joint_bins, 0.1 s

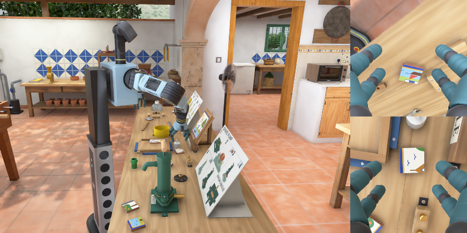R joints 78 82 -114 130 -107 45 -115, 332 -224 111, 10 34 -94, 96 -27 1, 67, tips 19 -41 131, 19 42 131, -19 42 131, -19 -42 131. L joints 81 77 -112 61 -76 63 10, 404 613 111, 0 -1 -100, 87 50 -1, 66, tips 19 41 131, 19 -41 131, -19 -41 131, -19 41 131. Torso joints 798. Base. Camera -438 -1548 706, 47 84 -29, 87 -49 1

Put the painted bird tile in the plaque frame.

128 128 128 127 131 128 125 153 128 128 128 128 128 128 128 128 128 128 128 128 128 128 128 128 128 128 128 153 128 128 128 128 128 128 128 128 128 128 128 128 128 128 128 128
